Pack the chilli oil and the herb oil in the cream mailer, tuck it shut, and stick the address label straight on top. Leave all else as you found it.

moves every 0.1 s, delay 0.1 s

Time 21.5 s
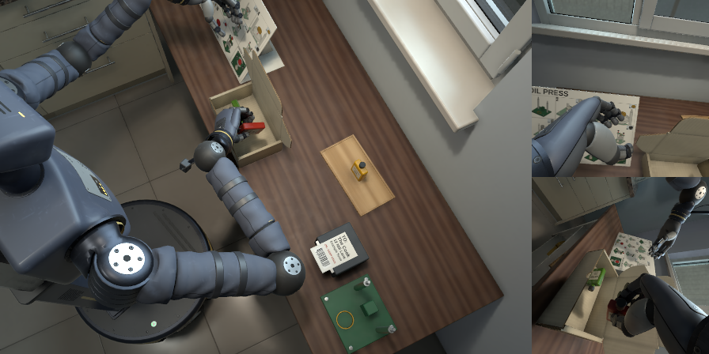C571 R483784383556579523468495595015t515530624i520561625m504561625r488559622l472558609e508745282 L474763450547574452428500431044t515482625i521424625m504424625r488423622l472421610e370765424

R505506505
R502502502t499511496i500494498
R499501500500499500500
hold
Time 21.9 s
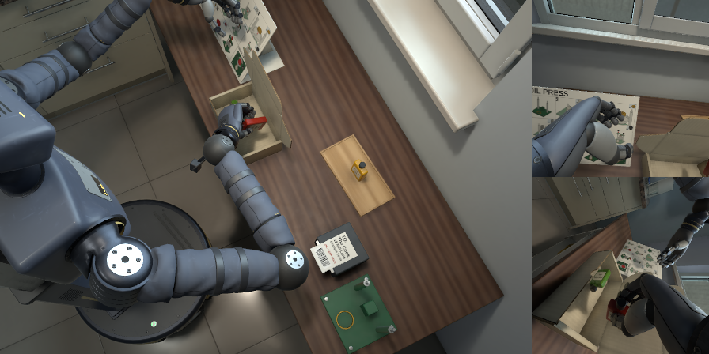C571 R485787386556579525459500591015t515531624i521561625m504561625r488559622l472558609e509742284 L474763449547574452428500431044t515482625i521424625m504424625r488423622l472421610e370765424

Rt499511497
R501501500
R504510501500501501500
R507522503499501502500
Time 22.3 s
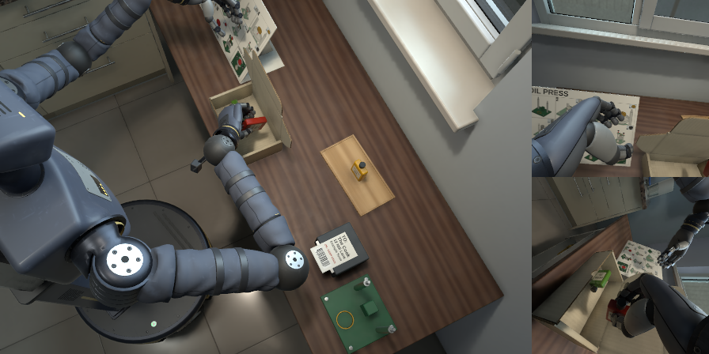C571 R485788386556579526458500591015t515531623i521561625m504561625r488559622l472558609e509742283 L474763449547574452428500431044t515482625i521424625m504424625r488423622l472421610e370765424

R508531504499500502500
R508535504499500502500
R506532502
R502526501
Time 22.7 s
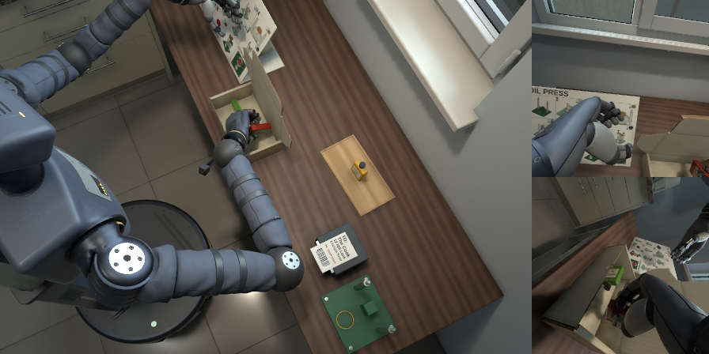C571 R489802388553581524459500591015t515531624i521561625m504561625r488559622l472558609e507747283 L474763450547574452428500431044t515482625i521424625m504424625r488423622l472421610e370765424

R499520500
R498515499
R499512498
R500510499e499502500
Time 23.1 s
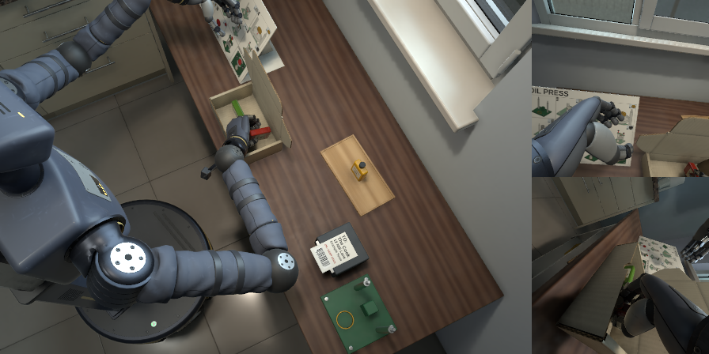C571 R488809388554581524459500591015t515531623i521561625m504560625r488559621l472558609e505752283 L474763449547574452428500431044t515482625i521424625m504424625r488423622l472421610e370765424

R500507499
hold
hold
Rt501511497
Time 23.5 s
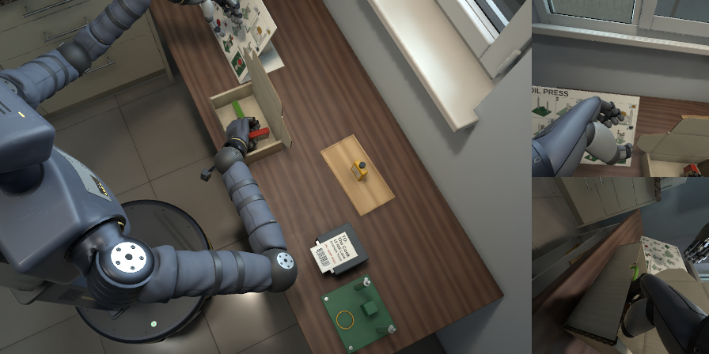C571 R488811388554581524459500591015t515531623i521561625m504560625r488559621l472558609e504753283 L474763449547574452428500431044t515482625i521424625m504424625r488423622l472421610e370765424

Rt501508498i500495499r500498499
R501502500t500503500i500498500m500499500r500499500
R501503500t500499500i500501500m500501500r500501500l500501500
Rt500498500i500502500m500502500r500503500l500503500
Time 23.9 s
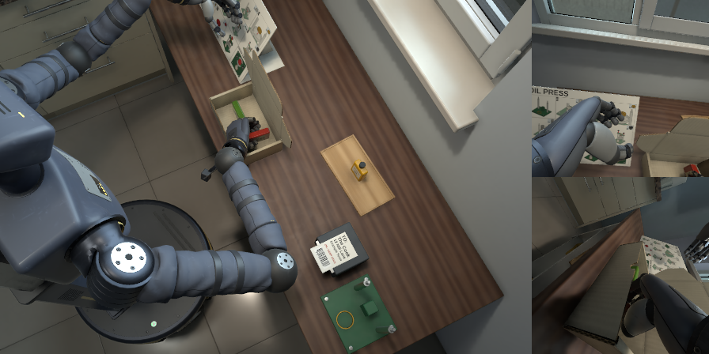C571 R488812388554581524459500591016t515530624i521561625m504561625r488559621l472558609e504753283 L474763449547574452428500431044t515482625i521424625m504424625r488423622l472421610e370765424

R500501500t500497500i500503500m500504500r500504500l500504500
Rt500496500i500504500m500505500r500504500l500505500
R500497500t500489500i500512500m500513500r500513500l500513501
R500482500t500491500i500511500m500513500r500513500
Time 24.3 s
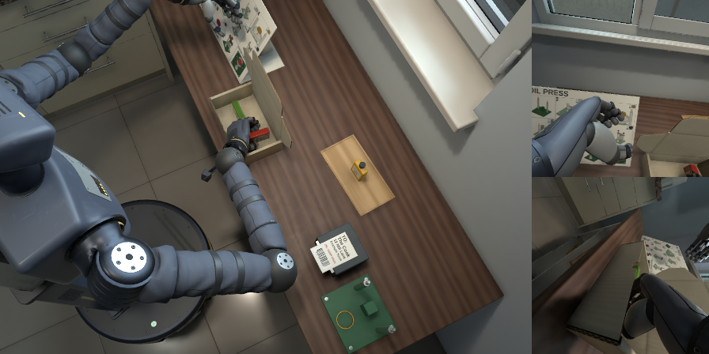C571 R488812387554581524459500591024t515526624i521566625m504565625r488564621l472563609e504753283 L474763449547574452428500431044t515482625i521424625m504424625r488423622l472421610e370765424

R500465500i500508500m500511500r500510500l501511500
R500453498501502502500m500504500l500507499
R501450494503506505500m499500500r500502500l500505499
R503455487505513511500t500499501m500499500e507486484
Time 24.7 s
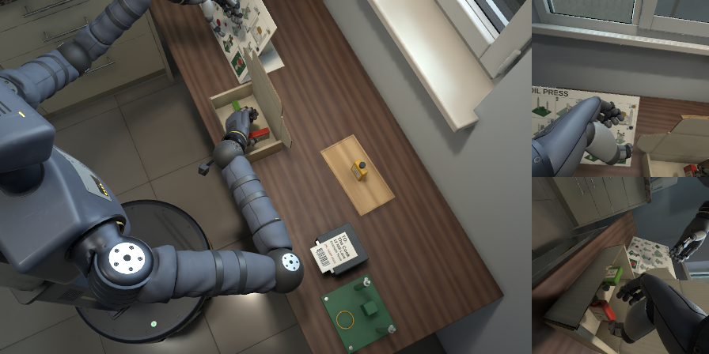C571 R488796387552582524461498592043t515518624i521576625m504578625r488576621l472577609e507748282 L474763450547574452428500431044t515482625i521424625m504424625r488423622l472421610e370765424

R504463480508518517500m500499500e504491476
R506473477510521519500
R506481477510522519500
R507485478510522520500
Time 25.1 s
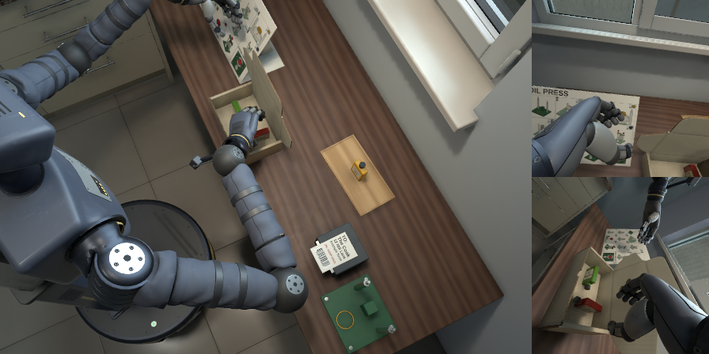C571 R490782378537590523491479597044t514517625i521576625m504577625r488577621l472579609e509744272 L474763449547574451428500431044t515482625i521424625m504424625r488423622l472421610e370765424

R508487479510522520500
R509488480509522519500
R511488482510522519500
R514489484510523519500
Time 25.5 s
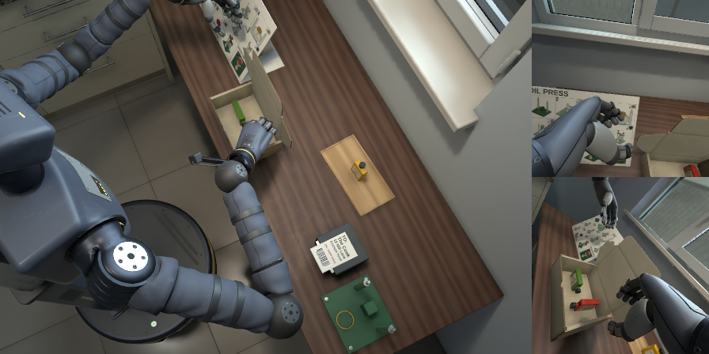C571 R493776369517595527531468590044t515517625i521576625m504577625r488577621l472579609e506746260 L474763449547574452428500431044t515482625i521424625m504424625r488423622l472421610e370765424

R516489485510523518500
R518488488511522518500e495497484
R520489490511522518500e496496486
R522489492511523518500
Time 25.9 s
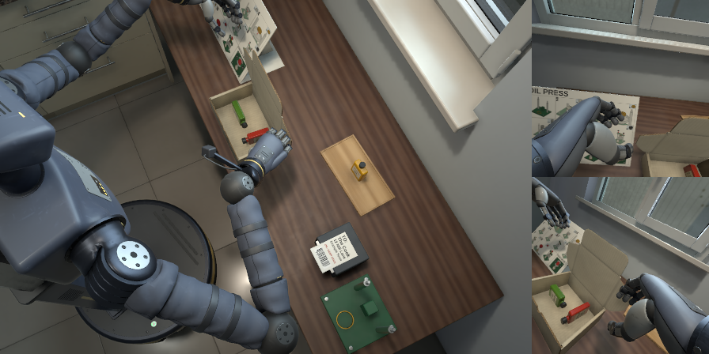C571 R500771364502592540567469567044t515517625i521576625m504577625r488577621l472579609e503746251 L474763449547574452428500431044t515482625i521424625m504424625r488423622l472421610e370765424

R524489494511523518500
R525490495511523518500
R525491496510523517500 L502500499
R523493500510523517500 L510501493
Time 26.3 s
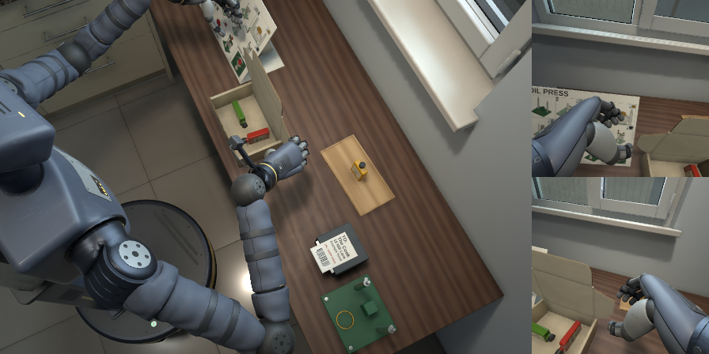C571 R510766362495583556592483534044t515517625i521576625m504577625r488577621l472579609e502746247 L474763449547574452428500431044t515482625i521424625m504424625r488423622l472421610e370765424

R519496504510522516500 L518503487500499500500
R508504511507514510500e499513516 L517509483
R498510516503506504500 L511512482
R495507512 L505509488
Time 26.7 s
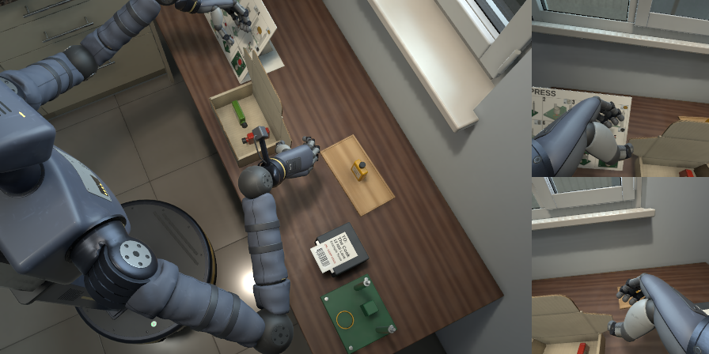C571 R516766365495575566600500508044t515517625i521576625m504577625r488577621l472579609e501751252 L480766444547574452428500430044t515482625i521424625m504424625r488423622l472421610e374766422

R497502504500500500500
hold
hold
R499502503t500505500i500496500m500496500r500496500l500495500 L501502497t500495500i500504500m500504500r500504500l500503500
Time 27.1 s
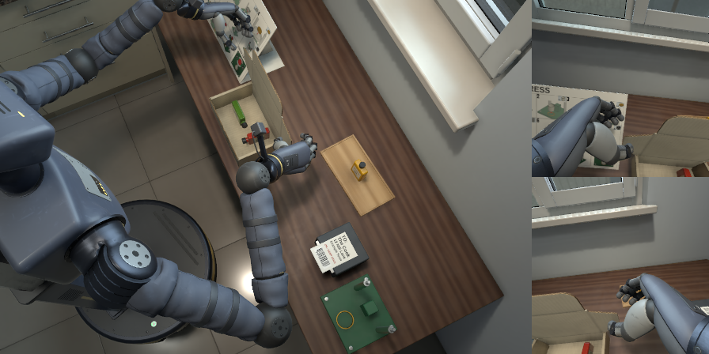C571 R515767367495574567600500507044t515517625i521576625m504577625r488577621l472579609e501753255 L481767441547574452429500430044t515482625i521424625m504424625r488423622l472421610e374768420

R498504506t500506500i500495500m500495500l500494500 L503505495i500505500m500505500r500505500l500504500
R498506508t500506500i500495500m500495500r500496500l500494500 L504507493t500495500i500505500r500505500
R498507508t500506500i500495500m500495500r500496500l500494500 L504507492t500495500i500505500m500505500r500505500l500504500
R497508509t500505500i500495500m500495500r500496500l500495500 L505507491i500505500m500505500r500505500l500504500
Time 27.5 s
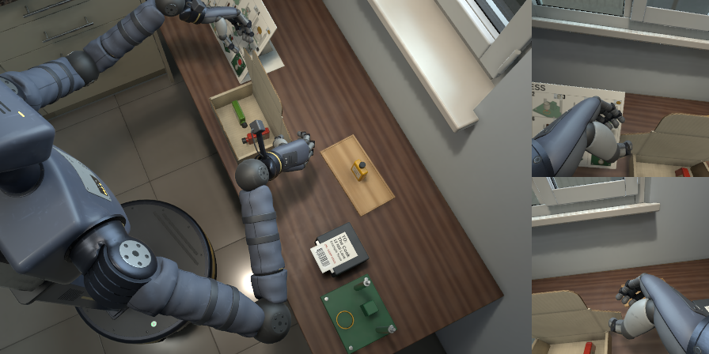C571 R514769370495574567600500507033t515523625i521571625m504571625r488573621l472572609e500755257 L483769439547574452429500430034t515477625i521429625m504428625r488428622l472425610e374769419

R496508509t500506500i500495500m500495500r500496500l500495500 L505508491t500496500i500505500m500505500r500505500l500504500
R496508509t500506500i500495500m500495500r500496500l500495500 L505508491t499495500i500505500m500505500r500505500l500505500
R497508509t500506500i500495500m500495500r500496500l500495500 L504508492t499495500i500505500m500505500r500505500l500505500
R498506507t500506500i500495500m500495500r500496500l500495500 L504506493t500495500i500505500m500505500r500505500l500506500
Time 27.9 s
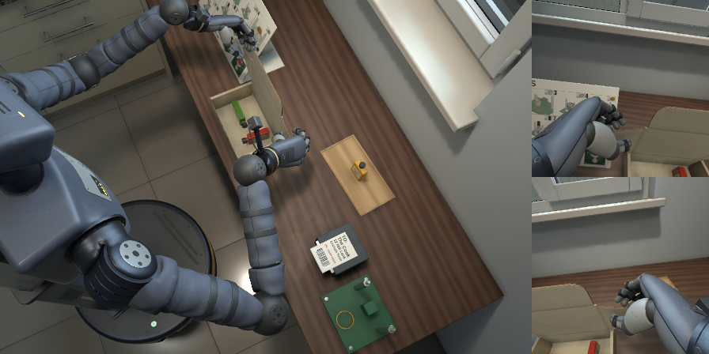C571 R513773374495574567600500508019t515530625i521564626m504565625r488567621l472566609e499758261 L485773435547574452428500430022t515472625i521435626m504435625r488434622l472431610e375771417

R498505505t500506500i500494500m500495500r500496500l500495500 L503505494t500495500i500506500m500505500r500505500l500506500
R499503503t500506500i500494500m500495500r500496500l501495500 Lt500495500i500506500m500505500r500506500l500506500
Rt500506500i500494500m500495500r500496500l501495500 Lt500495500i500506500m500505500r500501500l501506500
Rt500501499i500494500m500495500r500496500l500495500 Lt500495500i500506500m500505500l501506500
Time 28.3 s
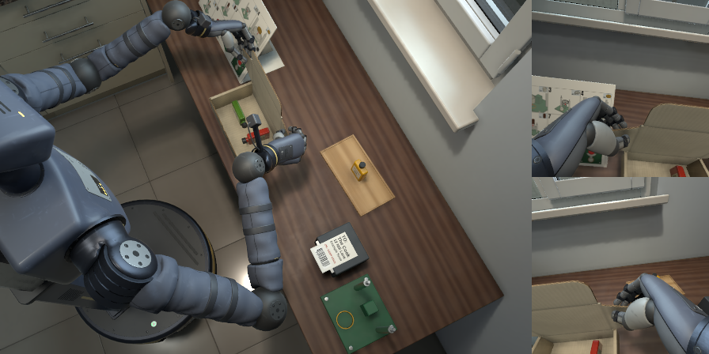C571 R512775376495574567600500507006t515537625i521557626m504559625r488562621l472559609e498760264 L486774433547574452429500430009t515466625i521442626m504441625r487440622l472439610e376772415

Ri500494500m500495500r500501500l500495500 Lt500495500i500506500m500505500l500506500
Rt501506498i500498499m500499499r500499500l500495500 Lt500495500m500501500l500506500
Rt501513497i500497498 Lt500496499i500502499m500501499r500501500l500506499
Rt502518495i500495497m500498498 L500500499500499500500t501491496i500504497m500503498r500502499
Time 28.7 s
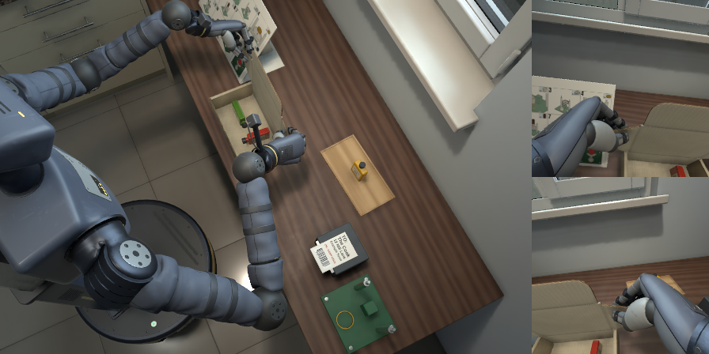C571 R512775376495574567600500508001t515538625i521551626m504556626r487561622l472553609e498760264 L486774433547574452428500430001t515462625i521448626m504444626r488439622l472446610e376772415

R500500500500504500500t502518494i500495497m500496498r500498499 L500500499500495500500t501487495i499507497m500505498
R500500501500509500500i499495496 L499500498500490500500t502486495i499507497m500505498r500503499
R500500502500512500500 L497500497500485500500r500502499
R501500502500513500500i499494496e497507518 L497500496500483500500i500507497m500505498
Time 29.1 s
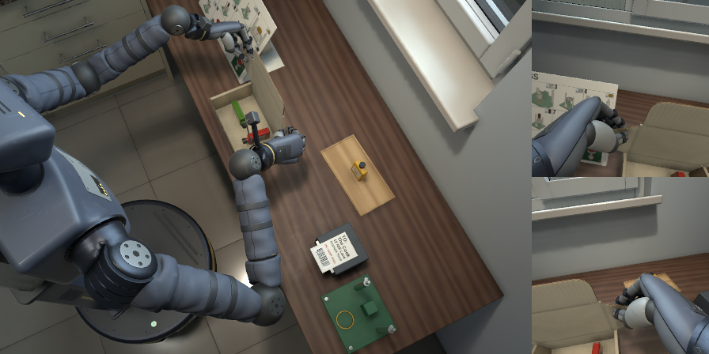C571 R512775376501574567600500499000t514540625i521552626m504556625r487561621l472552609e498761266 L486774433552574457436500423000t515460624i521448625m504444625r487440621l472449609e375773414

R501499502500513500500 L498500496500482501500
R501499502500514500500 L499500495500482501500
R500500504500513500500 L499500493500482500500
R499500505500513500500 L499500491500481500500
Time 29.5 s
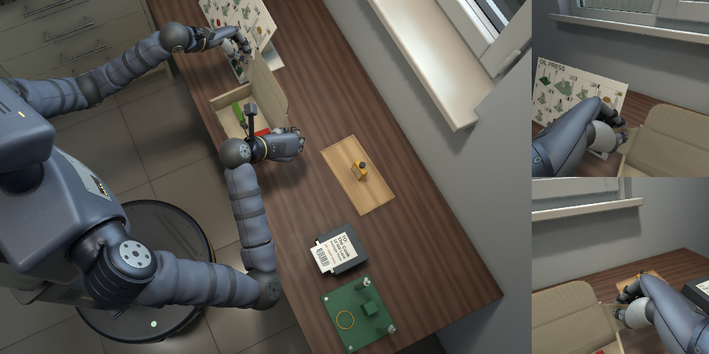C571 R513774377514574565598500479000t513541624i520553625m504557625r487563622l472552609e496765274 L485774432561575473459500409000t514461624i521449625m503444626r487439621l472449609e376778407

R498499507500512500500t504514495 L500500488500482500500e511507483
R496499510501512500500 L502500485500483500500e510503491
R489499513501511500500 L503500480499484500500i499508497m501507497r500502500e510501494
R483499515500509500500t503511496i500489496m501493497 L503499475499487500500e511499494
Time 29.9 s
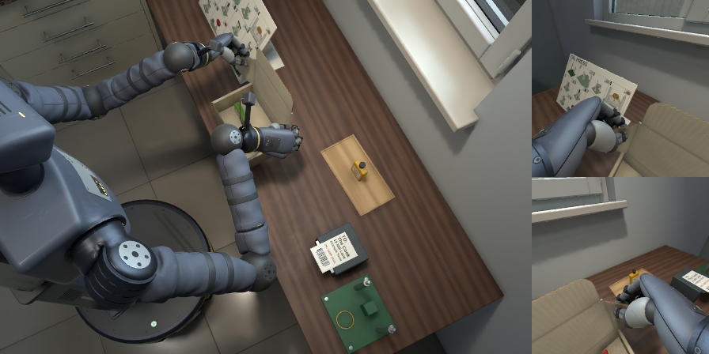C571 R513774379526574561592500461000t514543624i520556626m504558625r487561621l472552609e493768285 L484774429566575491486501401000t515458624i522446626m503444625r487441621l472449609e380781400

R482500514500506500500i500490497m501495498 L504500475500492500500e509499496
R484500512501503500500 L504500479t500490496m500502499r500501500e505499499
R489500509t499510496i500486495m500499500 L503501486499501500500e502500500
hold
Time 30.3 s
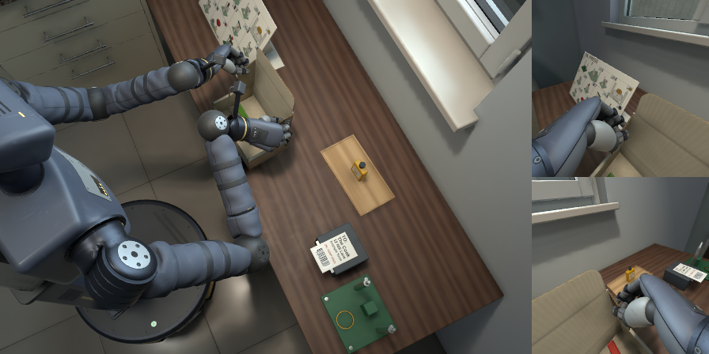C571 R508774382533574558587499451000t518543624i521562628m504555625r487559621l472552609e489770295 L484774422567574500499501400000t518458624i521440627m504447624r487441621l472449609e383781399

Rt496510496m500498499 L504501492t496491496r500501500
hold
hold
R490502503t495509496 L499503489e494499504
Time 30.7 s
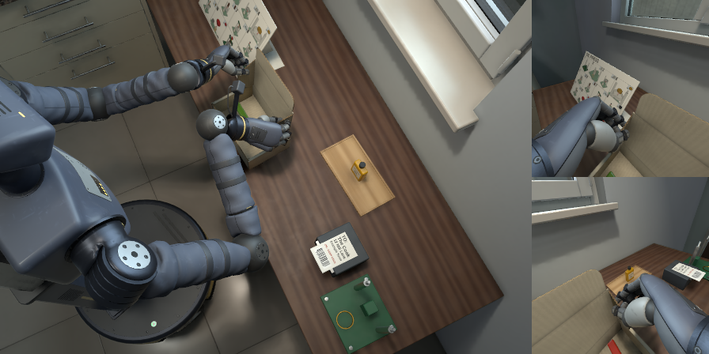C571 R508774382534574558587499451001t518544624i521563627m504556625r487559621l472552609e489770296 L484774422567574500500501400000t518458624i521439628m504447624r487442621l472449609e383781399

R485504499501496501500 L493505486499503499500e488502504
R480506496502495500500 L488507483499503498500t495491497i499517495m501501500r500501500e484506498
R478509495502495500500 L486510482499504499500
R479512495502495500500t495508497 L486513483499505499500
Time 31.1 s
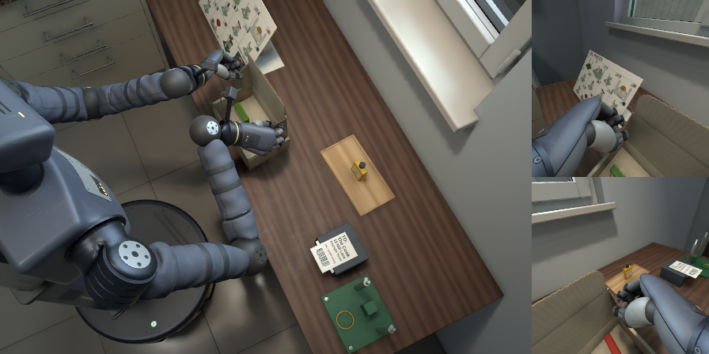C571 R503776380534573559588499452001t517543624i522564628m504556625r487559621l472552609e488771294 L479775419569573501500501400002t517459624i522438628m504446625r487443621l472449609e378782400

R480515495503494500500e496507484 L487517485499506498500
R481518495503491500500 L487520487498508498500
R483521494502490500500 L488522489498510498500
R487524495502489501500 L490524491498511498500i498519493m500501499r500501500
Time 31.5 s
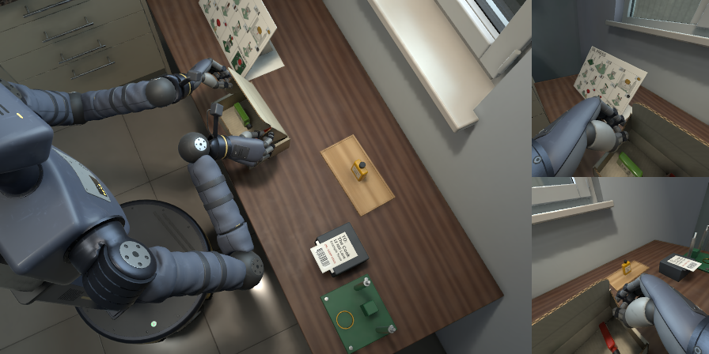C571 R496780375532569565590499457003t515542624i523564628m504555625r487559621l472552609e486774287 L472780415572569497495501400003t515460624i522438628m505446625r487443621l472449609e367785398

R490525495503487501500 L491526493498512498500
R491526496503487501500t500511496i498481494m500499500 L493527494498512498500e467495508
R492525498502488500500 L494526495498512498500t501488495i499518494m500502499e471493508
R494522500502490501500 L496524495498510499500e479495504
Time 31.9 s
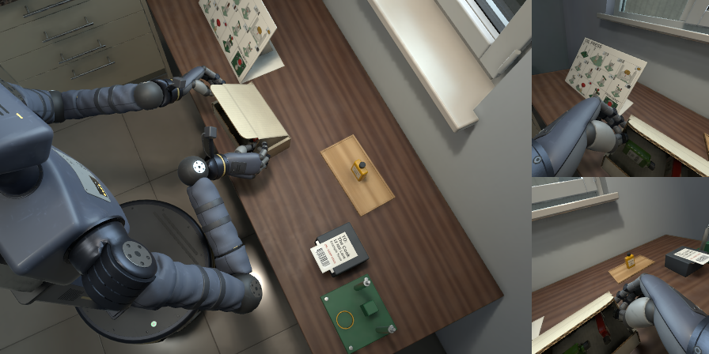C571 R492789371524565572595499469004t513539625i523563627m504555625r487559621l472552609e485775273 L467789413575565487481502402005t513463625i521440627m505447625r487444621l472449609e352785399

R495518501501492501500t502513496m500498499 L498519495498507500500
R496512503 L501512496
L502507496
R497503504
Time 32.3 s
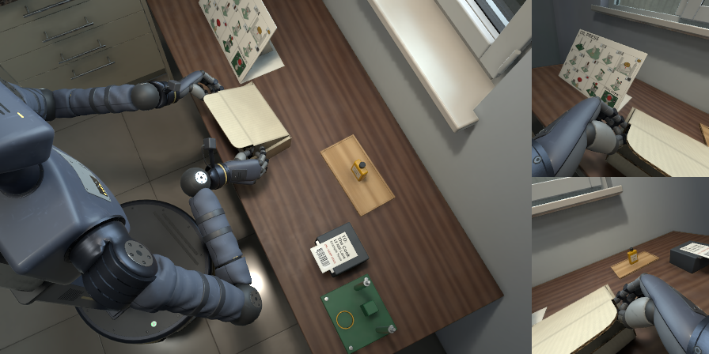C571 R491794370521564574597498475005t514538625i522562627m504553624r487559621l472552609e485775267 L465794413575564482476501403005t514465625i521441627m505448624r487444621l472449609e345784400

hold
Rt501511497i498486496 Lt501488497i499513496r500501500
R497501504t500504499i499495499 L503501496t500496499i500504499r500501500
R497499504t500499500i500501500m500501500r500501500l500501500 L503500496t500501500i500499500m500499500r500499500l500499500
Rt500498500i501502500m500502500r500503500l500503500 Lt500502500i500498500m500497500r500497500l500498500
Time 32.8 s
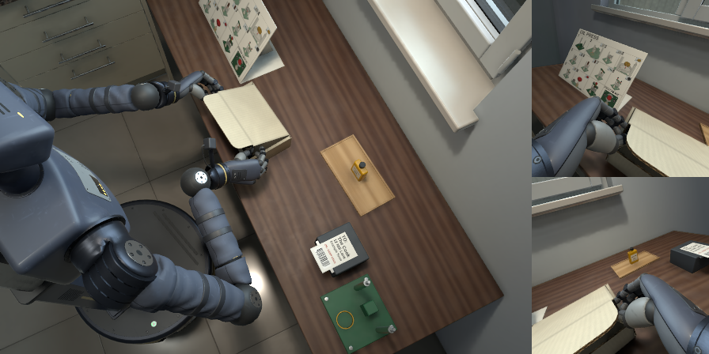C571 R491794370520564574597499475005t514538626i522563628m504553624r487559621l472552609e485775267 L465794413575564482476501403006t514465625i521440627m505448624r487445621l472449609e345784400

Rt500496499i501503499m500504500r500504500l500504500 L503500497t500503499i500497499m500496500r500495500l500496500
R499501502t500495500i500503499m500505500r500505500l500505500 L502501498t500504499i500497499m500495500r500495500l500495500
R499501502500499501500t500492500i499504499m500509501r500508501l500511500 Lt500510499i500489499m500488501r500491500l500486500
Rt500494499i499501498m500507501r500505501e503497501 Lt500512500i499486498m500487501r500486500l500481501
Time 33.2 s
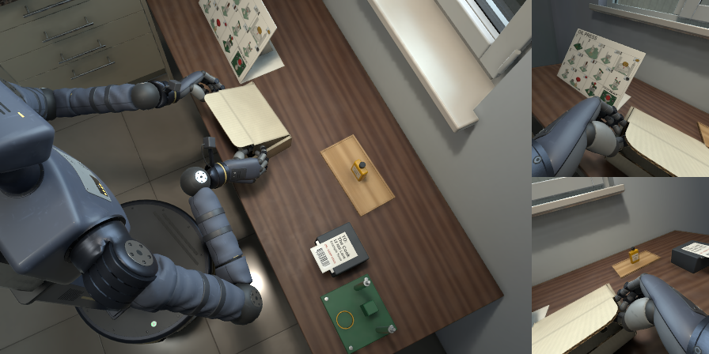C571 R491794371519564574597499476013t514534625i522568627m504557624r487563621l472556609e485775267 L466793412574564481475500403013t515468625i521436627m505444624r487440621l472446609e345784400

R499500499t501497499i499498498r500501500l500508500 L500500498t500509500i499488497m500487501r500490500
R494493490i499496498r500496500 L490492495i500497499r500494500l500491500
R490485480499498500500i499496499 L479483489503502501500t501501500i500503501
R500479474499494496500i500497500r500498500 L479472478511506504500e490494508
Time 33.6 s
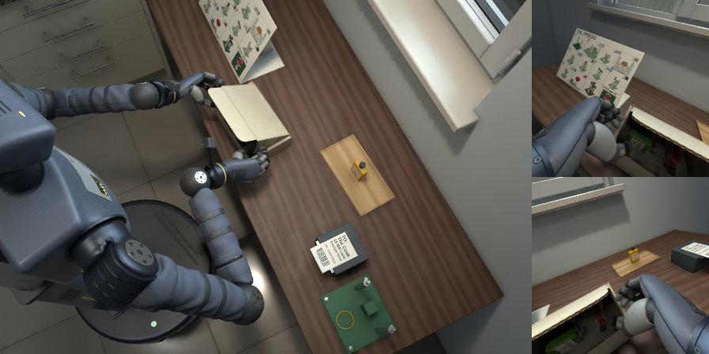C571 R490792369518564575597500477022t515529624i521568625m504564625r487567621l472567609e486774266 L464792411574564480474500403038t514479624i521423624m505429625r487428621l472427610e344783400

R515478476498488493500 L485463468518509507500i500503500e505495512
R523482490496481489500 L495461465523512509500
R522486505494476485500 L502461466526513510500
R520489514494473484500 L510462473527513510500
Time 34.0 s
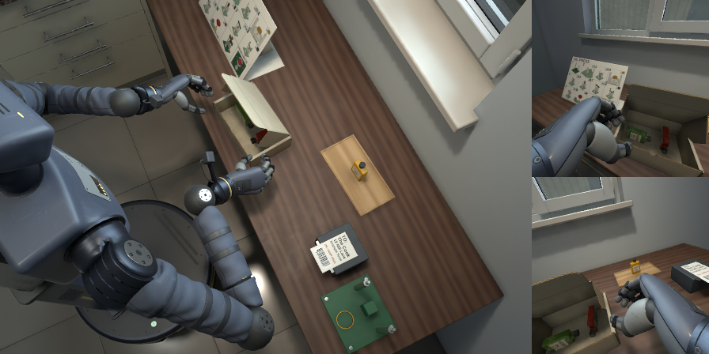C571 R493784361512565575599489494020t515529624i521565625m504564625r487565621l472567609e493762252 L457778399566574488461520410037t515479624i521428625m505428625r487427621l472425609e345781404

R518490517494473484500e518465488 L518463481527513510500
R518492518494473484500e516468494 L528463488528512510500
R519495518494473484500e514473498 L535465493527511509500
R518498518494473484500e513476503 L538468491524510508500
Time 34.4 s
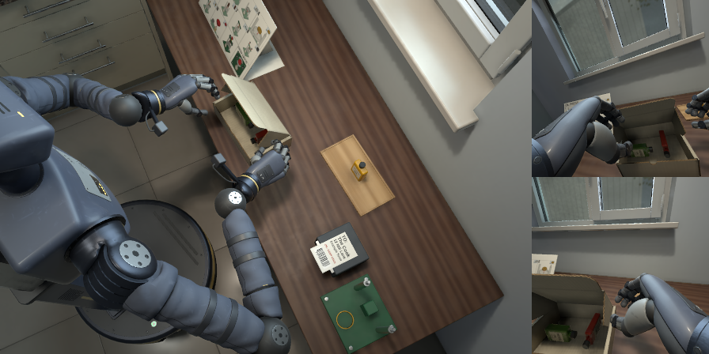C571 R501779367499571570588467535020t515529624i521565625m504564625r487565621l472567609e501748247 L464762391553584511441546433037t515479624i521428625m505428625r487427621l472425609e369778410

R517500519494473484500 L535473487519508507500
R517503519494473484500 L526482482511505504500
R517505519494473484500 L517492480e527492491
R517507520495473484500 L508498487
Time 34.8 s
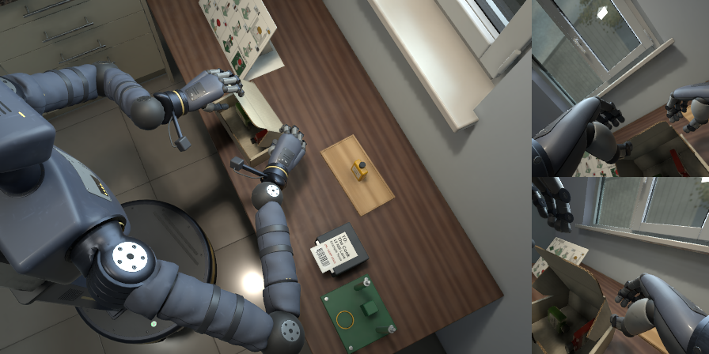C571 R509780375490579560556454569020t515529624i521565625m504564625r487565621l472567609e506738251 L478750386547583529430556456037t515479624i521428625m505428625r487427621l472425609e393768411

R517509521495473484500
R516511521494473484500 L499500501500500500500
R514512523494474484500 L499500501
R508514527494477486500e504484555
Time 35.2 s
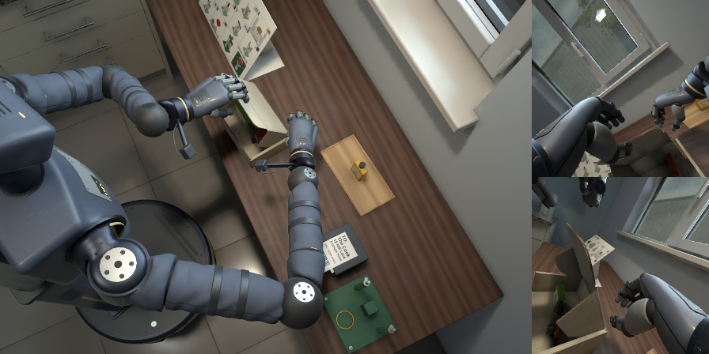C571 R516784384488586549511452587020t515529624i521565625m504564625r487565621l472567609e514721268 L481750382547583530430556456037t515479624i521428625m505428625r487427621l472425609e396767409

R500516531495480488500
R492513529497489493500
R488508524499497498500
R491505512
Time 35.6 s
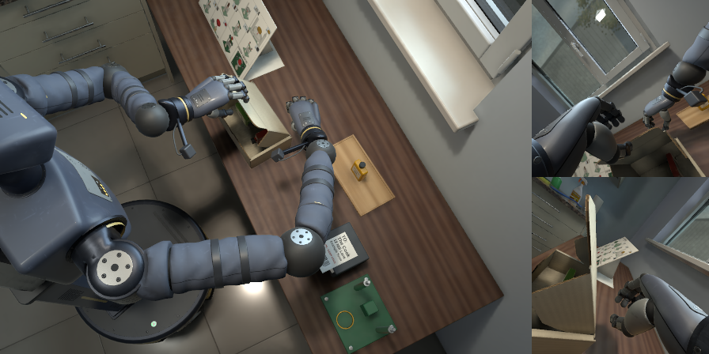C571 R517791396490591540478459589020t515529624i521565625m504564625r487565621l472567609e514718289 L481750382547583530430556456037t515479624i521428625m505428625r487427621l472425609e397768409

R497501504
R500500500
hold
L500502501t500496500i500503500m499504500r500503500l500504500
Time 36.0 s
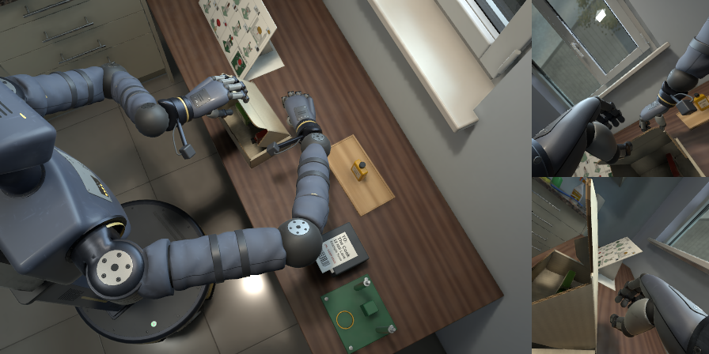C571 R515792399490591539478459589020t515529624i521565625m504564625r487565621l472567609e514719292 L481750382547583530430556456037t515479624i521428625m505428625r487427621l472425609e397768409

R497503498 L502511502501501499500t500495500i500504500r500504500l500505500
R495506497 L505520503501501498500t500495500i500504500m500504500r500504500l500505500
R495507497 L508522505501500498500t500496500i500504500m500504500r500504500l501505500e484505501
R496506497 L508518506t500496500i500504500m500504500r500504500l501505500e488502502
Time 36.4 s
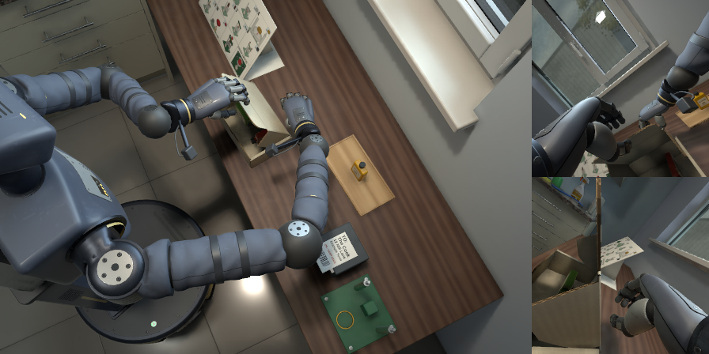C571 R514793398490591539479459589020t515529624i521565625m504564625r487565621l472567609e514720291 L482754383549582530430557457028t515475624i521431625m504432625r487431621l472430609e393770410

R496505497 L506513504t499496500i500504500m500504500r500504500l500505500
R496504497 L504508502t499496500i500504500m500504500r500504500l500505500
R498502498 L502504501t500496500i500504500m500504500r500504500l500505500
R498502499 Lt500496500i500504500m500504500r500504500l500505500
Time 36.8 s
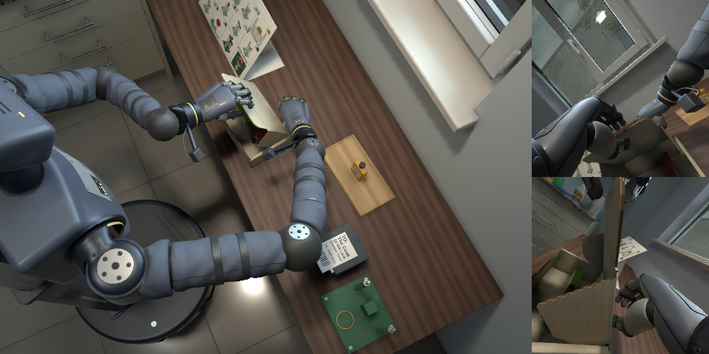C571 R512795397490591539479459589020t515529624i521565625m504564625r487565621l472567609e514721290 L485760385549581531431558457019t515470624i521436625m504437625r487436621l472436609e390771410

R498501499 L500500500t500496500i500504500m500505500r500504500l500505500
Lt500495500i500504500m500505500r500504500l500505500
Lt500495500i500504500m500505500r500504500l500505500
Lt500495500i500505500m500505500r500504500l500504500
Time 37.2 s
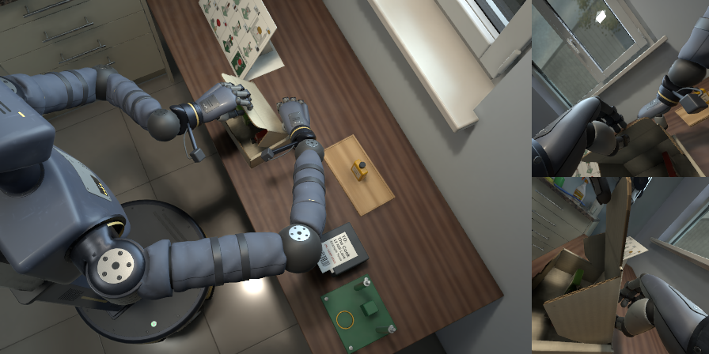C571 R512796397490591539479459589020t515529624i521565625m504564625r487565621l472567609e514722290 L485761385549581531431558457008t515465624i521441625m504443625r487441621l472443609e390771410

Lt500495500i500505500m500505500r500504500
L500500500500500499500i500505500m500502500r500504500
L500499500503500495500t500497499i500501500r500507500l500503500
R499501500t500501500 L501500501505500491500t501491497i500503499m500503499
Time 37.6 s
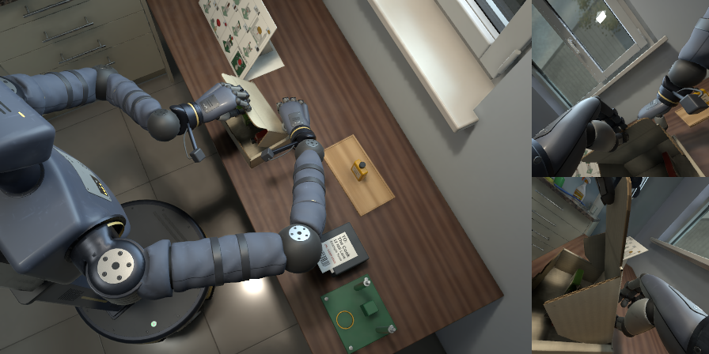C571 R512796397490591539479459589020t515529624i521565625m504564625r487565621l472567609e514722290 L485760385550581531431559457000t515462625i521446626m504447626r487446621l472447609e390771410

L501500501507500488500t502485495i500505498m500504498r501502499
L501501501509500486500t502483494i500506497r501503499
L500503500509500485500t502482494i499507497m501505498r501504498l500501500e485505502
R499500499t501499501 L497504499509500485500t501484494r501504498l500502500
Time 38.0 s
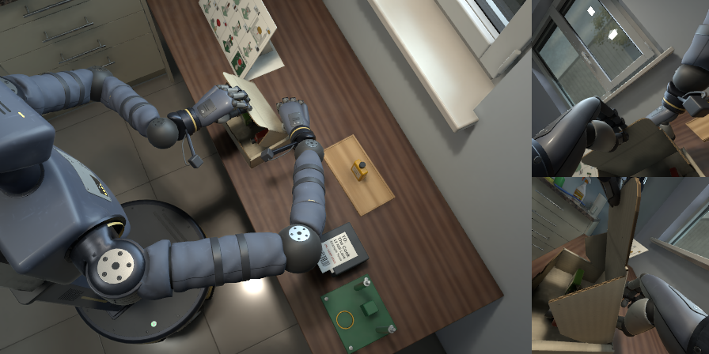C571 R511796397490591539478459589019t514530624i521565625m504564625r487565621l472567609e514722290 L486760386563568539442574465000t515461625i521447625m503447626r487446622l472449609e384773410

L496506498509500485500r501505498
L495508497509500484500m500506497
Rt502498500 L494510497509500484500
L494511497509499485500e492505497
